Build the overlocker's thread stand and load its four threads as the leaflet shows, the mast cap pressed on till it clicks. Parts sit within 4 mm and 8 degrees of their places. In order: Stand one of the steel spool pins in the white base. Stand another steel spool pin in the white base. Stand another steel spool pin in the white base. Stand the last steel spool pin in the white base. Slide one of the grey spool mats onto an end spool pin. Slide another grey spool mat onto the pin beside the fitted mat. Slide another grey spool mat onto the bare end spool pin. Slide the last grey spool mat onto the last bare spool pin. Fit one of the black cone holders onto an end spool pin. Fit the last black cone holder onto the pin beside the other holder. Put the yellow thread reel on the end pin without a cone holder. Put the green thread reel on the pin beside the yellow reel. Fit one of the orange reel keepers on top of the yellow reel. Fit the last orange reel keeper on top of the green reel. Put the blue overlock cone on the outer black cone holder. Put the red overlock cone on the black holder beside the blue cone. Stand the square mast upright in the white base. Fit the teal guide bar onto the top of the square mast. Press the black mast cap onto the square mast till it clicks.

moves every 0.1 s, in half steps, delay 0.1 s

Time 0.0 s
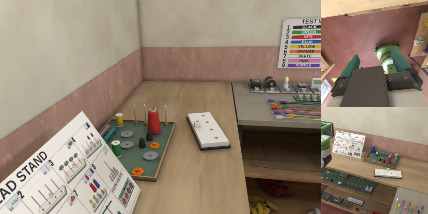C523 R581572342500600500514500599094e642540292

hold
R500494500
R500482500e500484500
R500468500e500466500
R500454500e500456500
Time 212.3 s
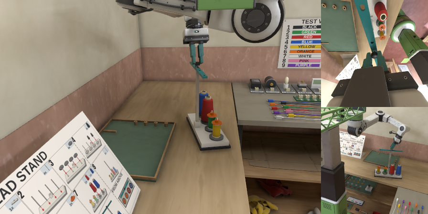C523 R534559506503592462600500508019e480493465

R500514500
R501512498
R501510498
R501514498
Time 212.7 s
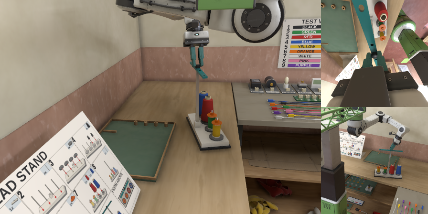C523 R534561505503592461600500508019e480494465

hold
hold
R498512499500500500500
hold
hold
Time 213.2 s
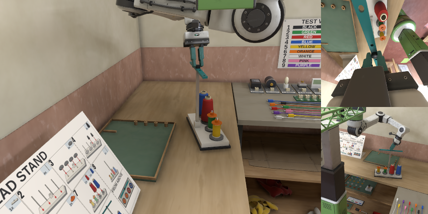C523 R534561506503592461600500508019e480494466

hold
R500506500
R500498500
R500494500
R500490500
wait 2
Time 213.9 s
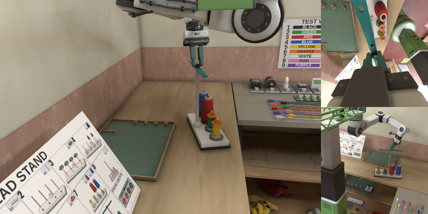C523 R534560506503592461600500508019e480494465

R500498500
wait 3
R500502500e502494501
R500506500
R502508501
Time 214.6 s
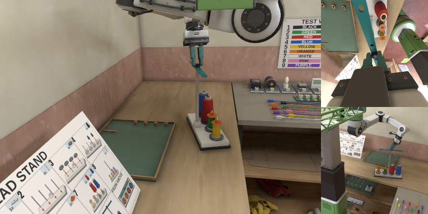C523 R534560506503592461600500508019e480493465

R502506501
hold
R500502500
hold
hold
R500502500500500500521
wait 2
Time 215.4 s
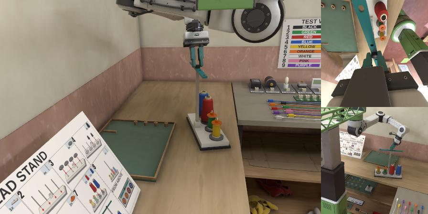C523 R534561506503592461600500508019e480494466

hold
hold
hold
R501500498
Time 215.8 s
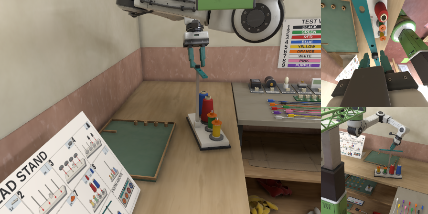C523 R534561506503592461600500508040e480494466

hold
R500492500
R500480500
R517470501
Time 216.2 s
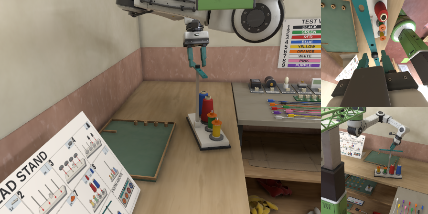C523 R534559506503592461600500508040e480493466

R545466503
R574472506e533484544
R592484507e541486554
R593494508
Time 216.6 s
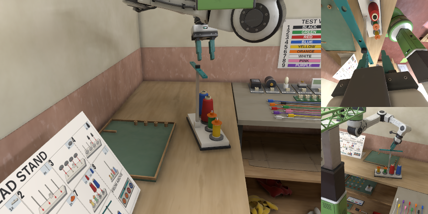C523 R547554507503592461600500508040e486490473

R585496506
R573496505
R557498504
R540500503
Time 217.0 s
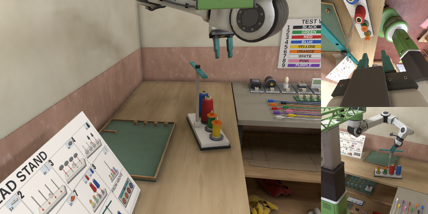C523 R563553508503592461600500508040e494491483

R525498503
R513498500e510492507
R504500500
hold
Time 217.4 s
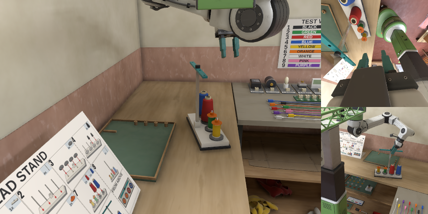C523 R566553508503592461600500508040e496490485

hold
hold
hold
hold
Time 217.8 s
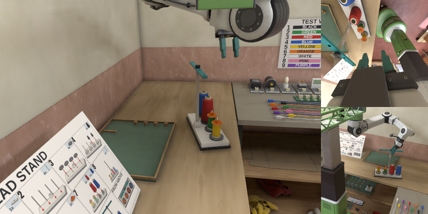C523 R566553508503592461600500508040e496490485

hold
hold
hold
hold
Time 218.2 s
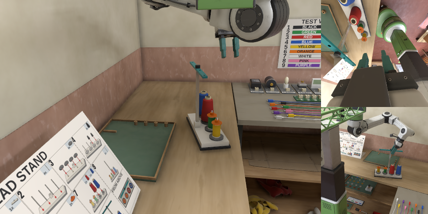C523 R566553508503592461600500508040e496490485

done
